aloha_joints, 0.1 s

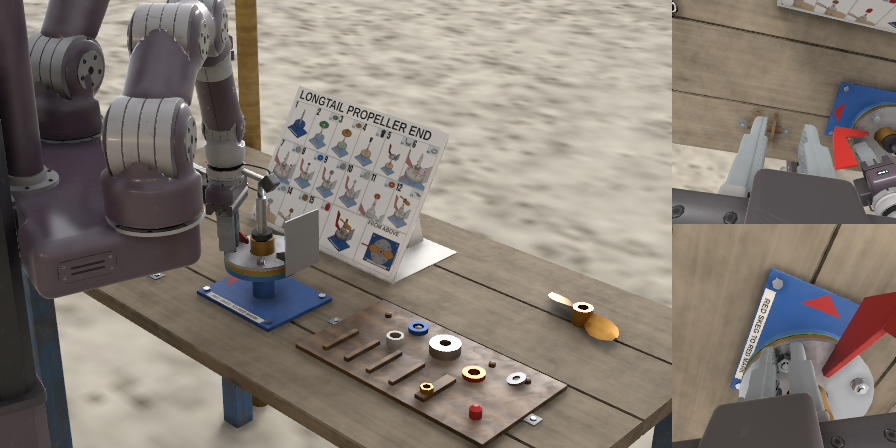R joints -55 53 32 65 0 30 -83, 325 183 106, 0 0 -100, 67 74 0, 13. L joints 33 31 6 103 0 40 -18, 401 414 307, 0 0 -100, 26 -96 0, 30. Torso joints 857. Base. Camera -368 -1420 945, 45 79 -42, 87 -50 0
[0.581, 0.538, 0.101, 1.797, 0.000, 0.702, -0.316, 0.32, -0.951, 0.921, 0.567, 1.130, 0.003, 0.517, -1.452, 0.14, 0.857, 0.000, 0.000, 0.000]

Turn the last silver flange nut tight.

[0.582, 0.543, 0.092, 1.802, 0.000, 0.702, -0.316, 0.32, -0.950, 0.912, 0.607, 1.073, -0.001, 0.544, -0.941, 0.00, 0.857, 0.000, 0.000, 0.000]
